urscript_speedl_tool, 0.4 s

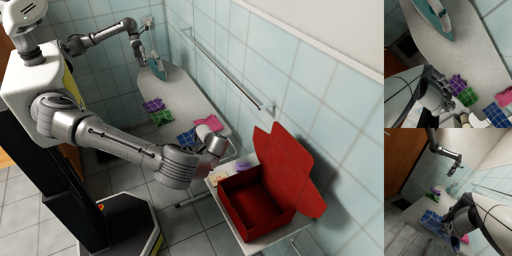R -19 867 800, -15 92 37, -33 -40 86, 0, tips 17 41 135, 26 54 136, 6 53 136, -12 52 132. L -327 738 1343, 36 38 -86, 15 -93 -34, 22, tips 15 -31 134, 25 -69 136, 7 -70 135, -11 -70 131. Base. Camera 999, -4 70 71, 100 6 0

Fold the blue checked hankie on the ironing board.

speedl(in_tool([0.000, -0.037, -0.018, 0.14, 0.02, -0.05]), a=5) # right
rq_move(255) # right
set_thumb([0.000, 0.000, 0.000]) # right
set_index([0.000, 0.000, 0.000]) # right
set_middle([0.000, 0.000, 0.000]) # right
set_ring([0.000, 0.000, 0.000]) # right
speedl(in_tool([0.000, 0.000, 0.000, 0.00, 0.00, 0.00]), a=5) # left
rq_move(201) # left
set_thumb([0.000, 0.000, 0.000]) # left
set_index([0.000, 0.000, 0.000]) # left
set_middle([0.000, 0.000, 0.000]) # left
set_ring([0.000, 0.000, 0.000]) # left
set_base([0.000, 0.000, 0.000])
